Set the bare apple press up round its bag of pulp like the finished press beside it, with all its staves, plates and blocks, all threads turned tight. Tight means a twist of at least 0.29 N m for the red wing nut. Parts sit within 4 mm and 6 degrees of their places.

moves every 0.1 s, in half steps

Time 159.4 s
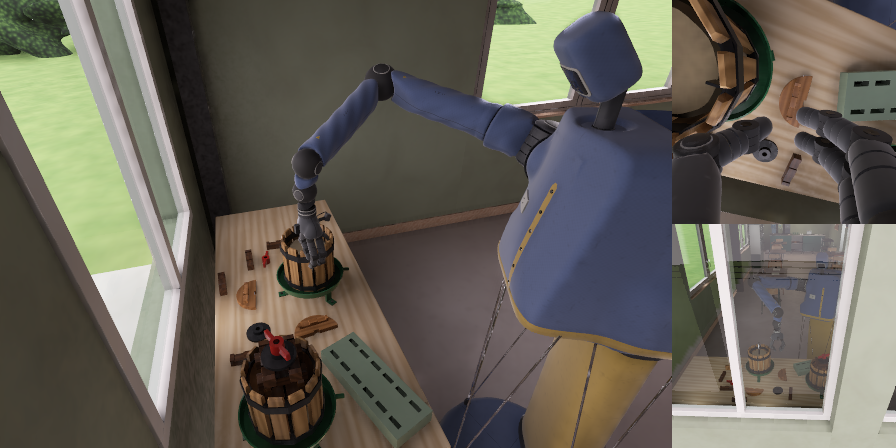C532 R471704512501600499551498414025t500476677i515523678m485523678e536574588

R506602462500482500500
R506604472500484500500e467562470
R505608476498484501500
R504606482500486503500
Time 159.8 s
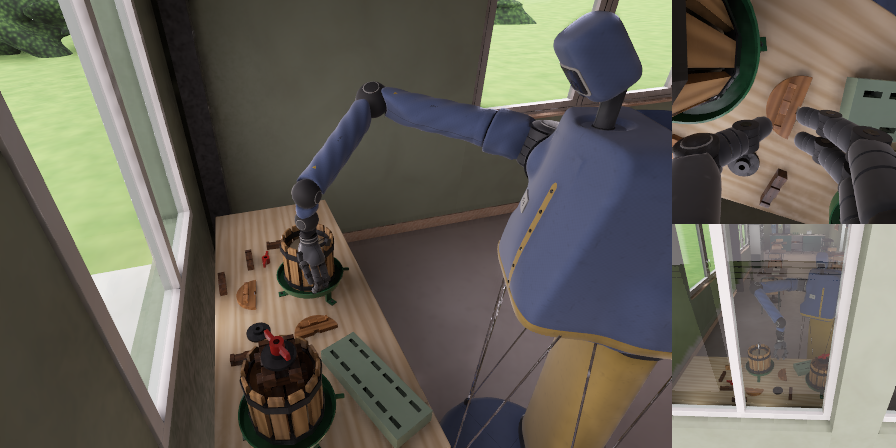C532 R472727506502600499561498421025t500476677i515523678m485523678e529587581

R505608486500486503500
R503606490500488503500e483572481
R503602498498490501500
R502582499
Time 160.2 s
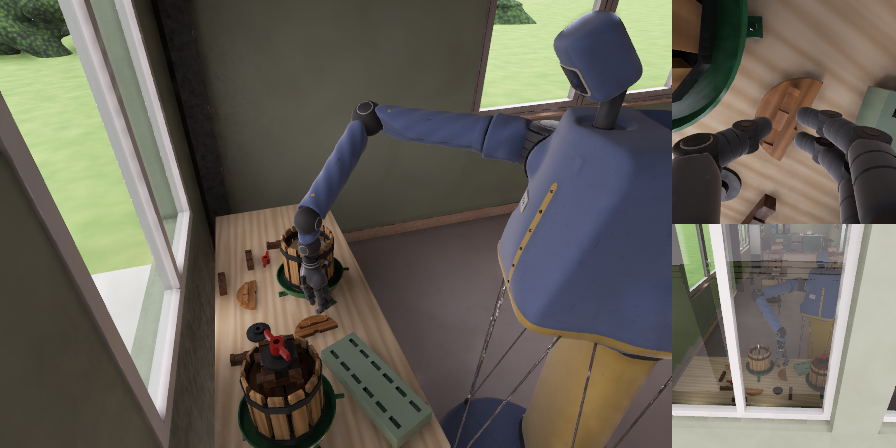C532 R472749504502600499568497427025t500476677i515523678m485523678e525602577

R502560499
R502528499501498502500e495522491
Re498504494
hold
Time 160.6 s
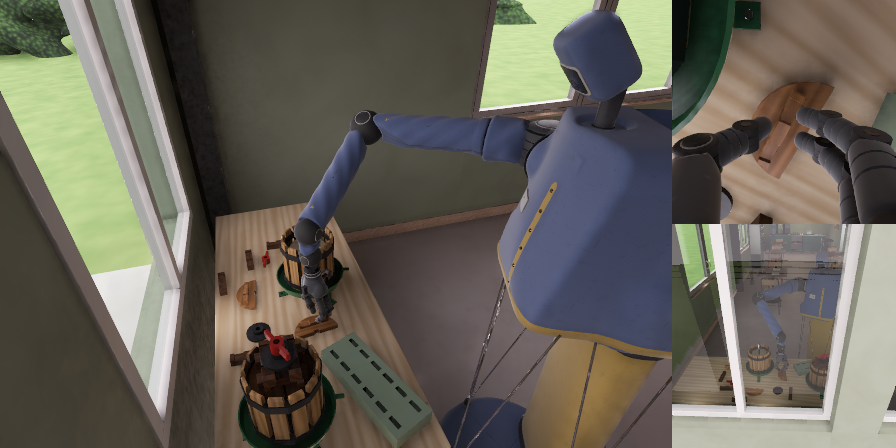C532 R472758505502600499569498428025t500476677i515523678m485523678e524607575

hold
Rt500502500i500512500m500502500
Ri500513500
Rt500502500i500512500m500501500
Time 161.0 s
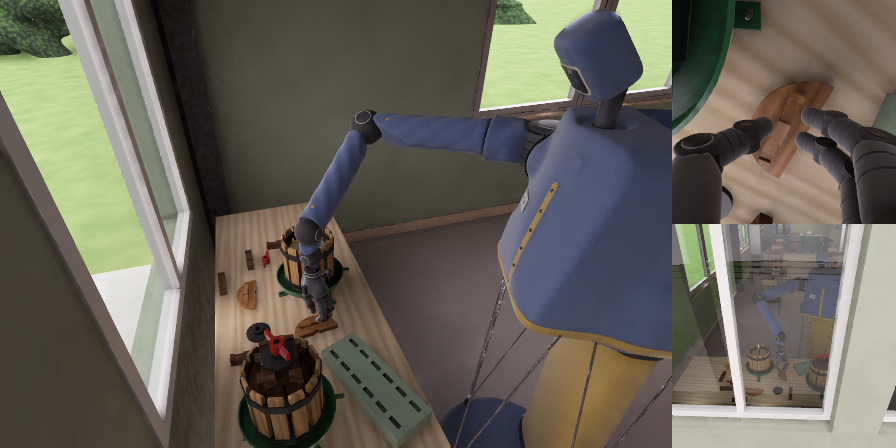C532 R472758505502600499569498428028t500477676i515531678m485524678e524607575

hold
hold
hold
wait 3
R500508497
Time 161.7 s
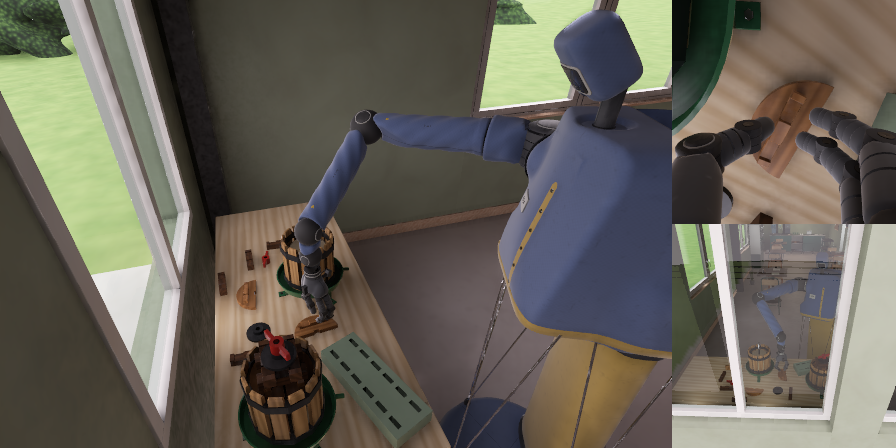C532 R472758505502600499569498428030t500478676i515537678m485525678e524607575

R500520497
R502526499
R502524499
R502514499
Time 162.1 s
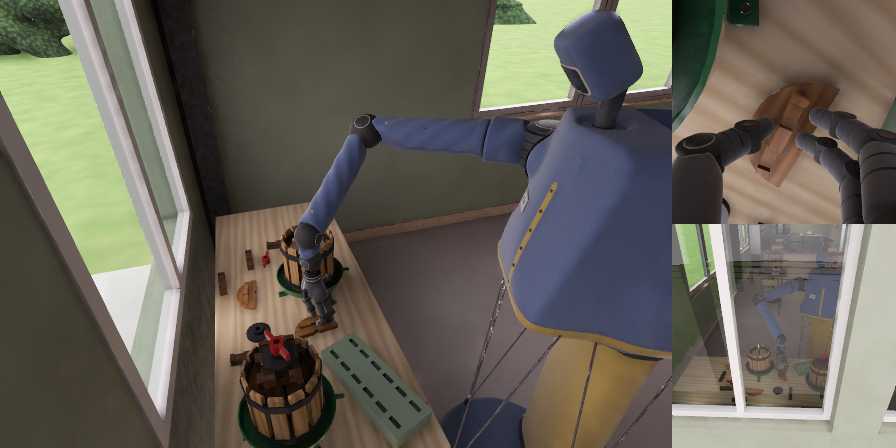C532 R472763505502600499569498428030t500478676i515537678m485525678e524611574

hold
R500496497
hold
Rt500506500i500492500m500490500
Rm500489500
